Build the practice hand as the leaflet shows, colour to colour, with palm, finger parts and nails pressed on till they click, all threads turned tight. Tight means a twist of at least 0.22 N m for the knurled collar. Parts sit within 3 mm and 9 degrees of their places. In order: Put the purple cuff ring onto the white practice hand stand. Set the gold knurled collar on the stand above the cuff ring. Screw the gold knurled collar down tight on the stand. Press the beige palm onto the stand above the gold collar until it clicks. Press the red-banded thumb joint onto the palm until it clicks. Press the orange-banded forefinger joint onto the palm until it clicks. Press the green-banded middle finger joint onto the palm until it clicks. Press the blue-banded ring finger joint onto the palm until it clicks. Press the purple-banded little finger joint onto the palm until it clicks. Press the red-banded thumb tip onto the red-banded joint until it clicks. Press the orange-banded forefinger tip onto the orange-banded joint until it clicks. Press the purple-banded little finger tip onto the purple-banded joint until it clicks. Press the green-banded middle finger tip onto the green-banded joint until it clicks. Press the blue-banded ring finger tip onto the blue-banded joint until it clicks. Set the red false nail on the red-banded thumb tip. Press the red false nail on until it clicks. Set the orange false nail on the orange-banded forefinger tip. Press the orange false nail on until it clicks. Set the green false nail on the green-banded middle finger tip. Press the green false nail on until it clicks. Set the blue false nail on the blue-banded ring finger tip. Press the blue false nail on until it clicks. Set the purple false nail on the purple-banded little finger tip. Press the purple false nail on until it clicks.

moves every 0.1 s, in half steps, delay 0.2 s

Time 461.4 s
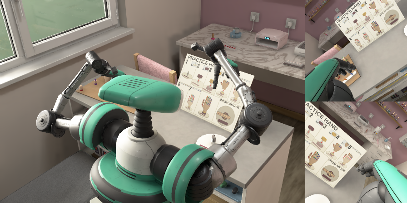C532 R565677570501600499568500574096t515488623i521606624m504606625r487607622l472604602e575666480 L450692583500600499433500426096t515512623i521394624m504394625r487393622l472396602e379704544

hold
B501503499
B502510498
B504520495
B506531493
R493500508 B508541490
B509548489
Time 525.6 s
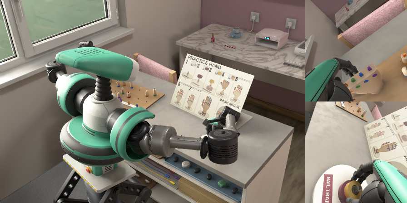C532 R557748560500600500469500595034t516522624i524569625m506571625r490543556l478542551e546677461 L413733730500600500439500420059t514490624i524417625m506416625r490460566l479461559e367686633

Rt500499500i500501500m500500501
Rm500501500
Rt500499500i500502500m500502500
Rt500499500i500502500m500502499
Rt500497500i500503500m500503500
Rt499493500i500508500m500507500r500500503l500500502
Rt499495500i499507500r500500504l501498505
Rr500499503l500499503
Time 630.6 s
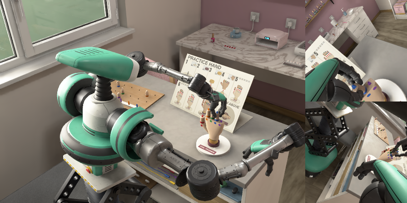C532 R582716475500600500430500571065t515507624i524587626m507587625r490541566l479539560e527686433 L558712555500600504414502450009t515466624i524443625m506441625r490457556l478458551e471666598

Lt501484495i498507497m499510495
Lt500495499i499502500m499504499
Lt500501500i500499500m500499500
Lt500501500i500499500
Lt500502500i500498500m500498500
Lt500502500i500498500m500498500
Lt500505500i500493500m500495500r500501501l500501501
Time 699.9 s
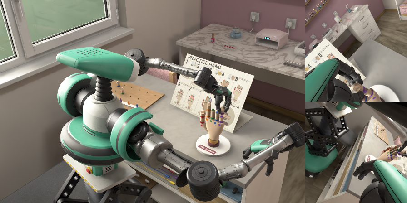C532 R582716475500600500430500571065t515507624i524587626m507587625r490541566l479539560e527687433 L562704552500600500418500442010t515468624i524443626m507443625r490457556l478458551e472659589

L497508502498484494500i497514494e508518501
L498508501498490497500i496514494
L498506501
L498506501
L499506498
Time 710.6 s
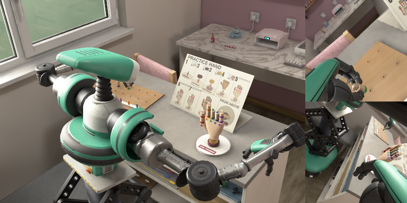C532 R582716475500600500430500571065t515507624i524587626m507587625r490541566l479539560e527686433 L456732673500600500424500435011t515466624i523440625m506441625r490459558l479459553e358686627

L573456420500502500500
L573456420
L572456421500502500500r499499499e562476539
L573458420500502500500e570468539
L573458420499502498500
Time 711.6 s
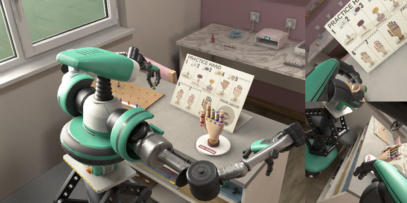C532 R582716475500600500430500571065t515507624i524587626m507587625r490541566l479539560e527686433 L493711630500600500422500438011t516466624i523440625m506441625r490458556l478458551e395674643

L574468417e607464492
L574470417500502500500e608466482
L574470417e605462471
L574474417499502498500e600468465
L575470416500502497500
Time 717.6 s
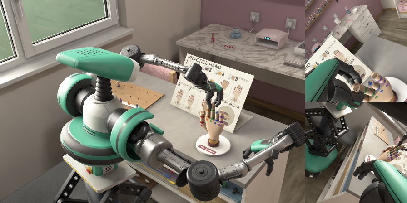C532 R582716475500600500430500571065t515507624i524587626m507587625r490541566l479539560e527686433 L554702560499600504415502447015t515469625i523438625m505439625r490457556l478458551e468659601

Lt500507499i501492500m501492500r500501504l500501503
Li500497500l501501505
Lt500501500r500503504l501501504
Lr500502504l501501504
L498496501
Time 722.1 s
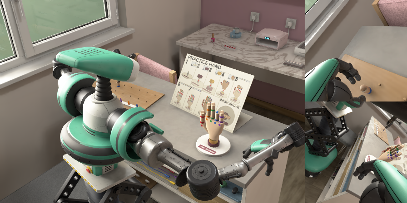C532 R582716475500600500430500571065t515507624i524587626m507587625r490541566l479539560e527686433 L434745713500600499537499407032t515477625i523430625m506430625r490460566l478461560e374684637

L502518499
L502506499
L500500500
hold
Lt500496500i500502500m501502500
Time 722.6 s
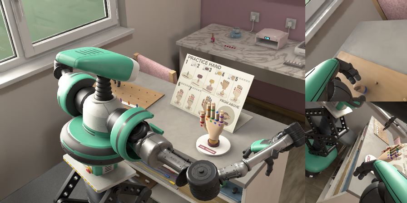C532 R582716475500600500430500571065t515507624i524587626m507587625r490541566l479539560e527686433 L434750713500600500538500407032t515477625i523430625m506430625r490460566l478461560e375685638

L503498500t500494500i500504500m501505500
L506496501i500504500
Lt500495500i500504500m500505500
L503498500t500495500i500504500m500505500
Li500504500m500505500
Lt500495500i500504500m500505500
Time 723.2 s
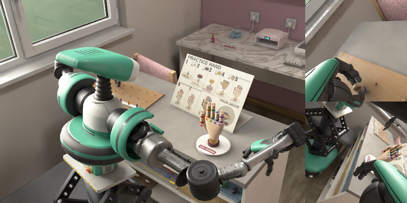C532 R582716475500600500430500571065t515507624i524587626m507587625r490541566l479539560e527686433 L434750713500600500538500407018t515469625i523436625m507437625r490460566l478461560e376685638

Lt500495500i500504500m500505500
Lt500500499i500504500m499500500
Lt500497499i500501500m499502499
Lt500492498i500501499m500504498l500500499
Lt501488497i500502499m500505498r500500497l501500497
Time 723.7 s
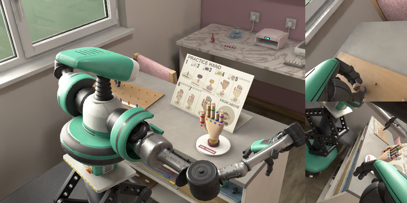C532 R582716475500600500430500571065t515507624i524587626m507587625r490541566l479539560e527686433 L434749713500600500537500407014t515468625i524440626m506440626r490460566l478461560e376685638

Li499503499
Lt500491498i499504499r500500497l501499497
L500498500m500505498r500500497l501499497
L500486500
L502472496r500500497l500500498
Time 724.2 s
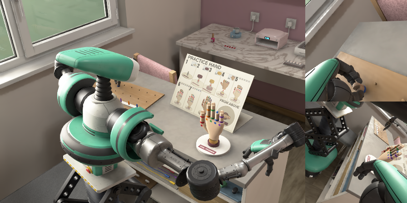C532 R582716475500600500430500571065t515507624i524587626m507587625r490541566l479539560e527686433 L434749713500600500537500407012t515466625i523439625m506440626r490460562l479460556e376685638

L511456487500502500500
L525448472500506500500r500499497l500500498
L543450450500510500500
L557456429500514500500t501490497i499505499l500499498
L568460419500516500500t501489496i499505498m500506497r500499499e501488502
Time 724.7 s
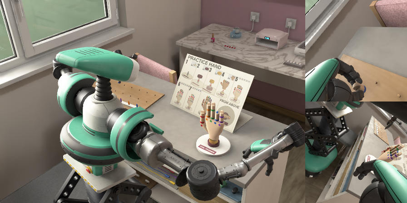C532 R582716475500600500430500571065t515507624i524587626m507587625r490541566l479539560e527686433 L439739707500600500534500406012t515466625i523439625m507440626r490460558l479460553e374684637

L569460418499518498500t501488496i499506498m499507497l500499499e509484506
L569460418497518500500r500499499l500499499
L569462418497516500500r499499499
L571460417500516500500m500506498r499499499
L571460417500518500500
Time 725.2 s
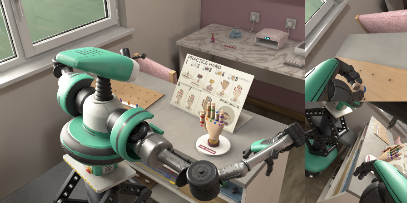C532 R582716475500600500430500571065t515507624i524587626m507587625r490541566l479539560e527686433 L456729686500600500519500402011t515466625i523440625m506441625r490458556l478459551e377681638

L569460418497518500500e538478515
L569460418497516500500e547474513
L569462418498516501500e550470511
L569462418500518500500e557472511
L568464417500518500500e562468507
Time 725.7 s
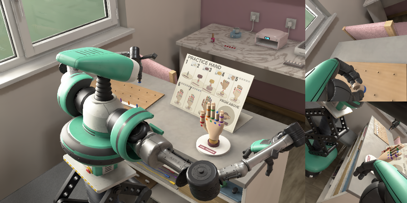C532 R582716475500600500430500571065t515507624i524587626m507587625r490541566l479539560e527686433 L473719664500600500504500400011t515466625i523440625m506440626r490458556l478458551e388675641

L568466417499518498500
L569466418499516498500
L569468418498516501500
L570468415498516501500e579468493
L570468415499518498500e575468488
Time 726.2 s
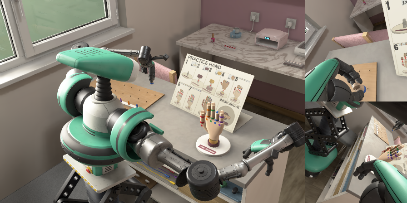C532 R582716475500600500430500571065t515507624i524587626m507587625r490541566l479539560e527686433 L490710642500600501489500401011t515466625i523440625m506440626r490458556l478458551e405668642

L570468415499518498500e576468482
L570470415500518500500
L570474415500518500500
L570474415499518498500
L570474415499518498500e575480463
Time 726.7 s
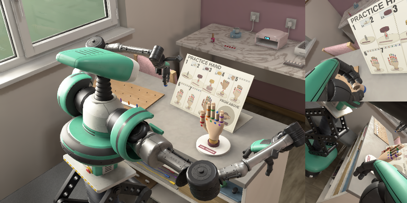C532 R582716475500600500430500571065t515507624i524587626m507587625r490541566l479539560e527686433 L508702619499600500473500404011t515466625i523440625m506440626r490458556l478458551e426660637

L570476415502518499500t500488496r500499500e573474455
L570478415502518499500
L571478414499520498500
L571480414499520498500
L570480415500518497500e563486437
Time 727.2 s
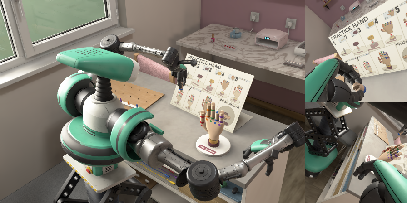C532 R582716475500600500430500571065t515507624i524587626m507587625r490541566l479539560e527686433 L526697597499600500458500409011t515466624i523440625m506440626r490457556l478458551e446655625

L570480415500518497500
L570478415500518497500
L570478415502518499500
L570478415502518499500
L571480414500518497500e543496410
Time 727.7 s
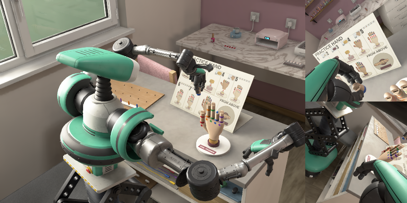C532 R582716475500600500430500571065t515507624i524587626m507587625r490541566l479539560e527686433 L544692574499600500443500418011t515466624i523440625m506440626r490457556l478458551e462653606

L568488419500518497500
L548516441500512497500
L530548466500508497500
L515556489
L504544499
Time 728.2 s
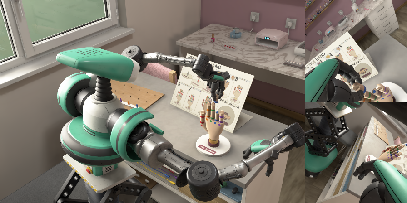C532 R582716475500600500430500571065t515507624i524587626m507587625r490541566l479539560e527686433 L557694556499600500434500425011t515466624i523440625m506440626r490457556l478458551e471656588

L498524501
L498508501
hold
hold
L499500498500504500500t500486496i499508498m500508497
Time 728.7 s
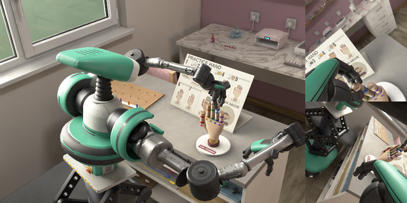C532 R582716475500600500430500571065t515507624i524587626m507587625r490541566l479539560e527686433 L558700556500600500433501426011t515466624i523440625m506440626r490457556l478458551e472659589

L497502500502508499500t501479493i498511496m500511495
L497502500503508498500t501478492i498512496
L497502500503508500500t502477491m499512494
L499504498
L500506500500502500500
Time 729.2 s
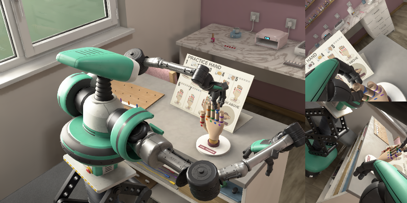C532 R582716475500600500430500571065t515507624i524587626m507587625r490541566l479539560e527686433 L558701556501600502429502429010t514465624i524441625m507441625r490457556l478458551e472659591

L500506500
L500506500
L499506498
L499506498
L498506501
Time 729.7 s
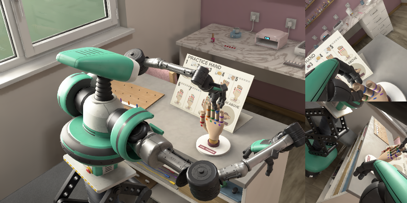C532 R582716475500600500430500571065t515507624i524587626m507587625r490541566l479539560e527686433 L558702555501600502429502430010t514465624i524440625m506441625r490457556l478458551e472660591

hold
Li498512495
hold
hold
L500506500
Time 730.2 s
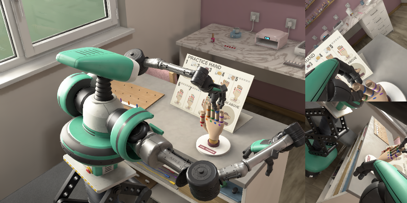C532 R582716475500600500430500571065t515507624i524587626m507587625r490541566l479539560e527686433 L558703556501600502429502430009t514465624i524441625m506441625r490457556l478458551e472660592

L500510500500498500500
L500514500
L500516497
L502518499
L500520500t504477492m500511496
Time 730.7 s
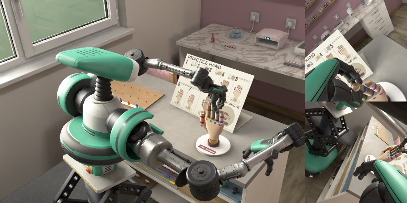C532 R582716475500600500430500571065t515507624i524587626m507587625r490541566l479539560e527686433 L558703555502600502429503429009t514465624i524441625m506441625r490457556l478458551e472660592

L500522500
L502520499e500502500
hold
hold
L500510500
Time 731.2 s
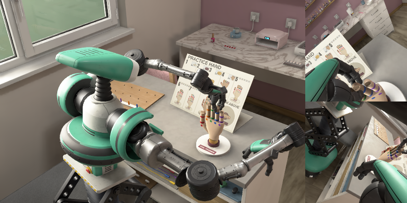C532 R582716475500600500430500571065t515507624i524587626m507587625r490541566l479539560e527686433 L558705556502600502429503429010t515465625i524441625m507441625r490457556l478458551e472660592

L500504500
L502500499
L502498499
L499498498
hold
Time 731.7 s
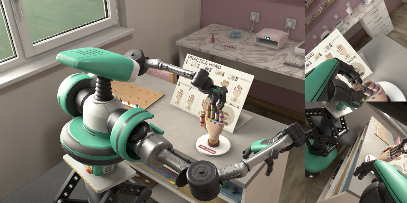C532 R582716475500600500430500571065t515507624i524587626m507587625r490541566l479539560e527686433 L558704555501600502429502429010t515466625i524441625m507441626r490457556l478458551e472660591

hold
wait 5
L500500497t502488496i498506498m499506497
Lt500499500i500501500m500501500
Lt500501500i500499500m500499500
Lt500501500i500499500m500498500
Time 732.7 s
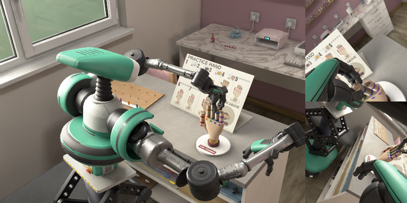C532 R582716475500600500430500571065t515507624i524587626m507587625r490541566l479539560e527686433 L558704555501600502429502429011t515466625i524440625m507440626r490457556l478458551e472660591

L500500500t500502500i500498500m500498500
Lt500502500i500497500m500497500
Lt500508500i500491500m500492500r500500503l500501503
Lm500491499r500501504
Li500496500m500495499r500503505l501502506
Lt501502499r500502505l501501504
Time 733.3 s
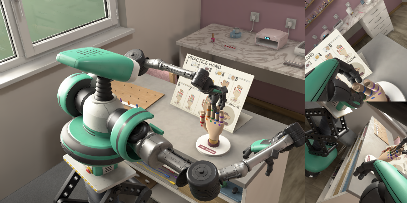C532 R582716475500600500430500571065t515507624i524587626m507587625r490541566l479539560e527686433 L558704555501600502429502429025t514472625i524433625m507433626r490457558l478459552e472660591

Lr500500504l500500503
Lr500499503l500500502
L498488501r500500502
L498468501r500500502l501500501
L500452500r500501501l501500501
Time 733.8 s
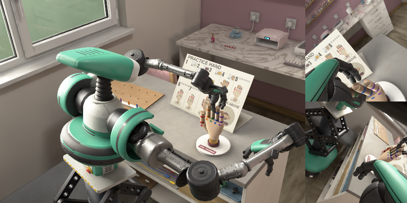C532 R582716475500600500430500571065t515507624i524587626m507587625r490541566l479539560e527686433 L558704555501600502429502429031t515476624i524431625m507430625r490459564l478460558e472660591

L499450498
L499464498
L499482498
L500496500
hold
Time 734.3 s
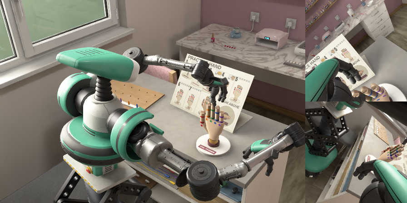C532 R582716475500600500430500571065t515507624i524587626m507587625r490541566l479539560e527686433 L558694555501600502429502429031t515476624i524431625m507430625r490460566l479461559e471657589

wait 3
Lt500504501i499494501m499505498
Lt499515502i497483502m498516487
Lt500527501i495472501m499523470
Lt500530498i493472497m500519461
Lt501522497i494482496m501510468
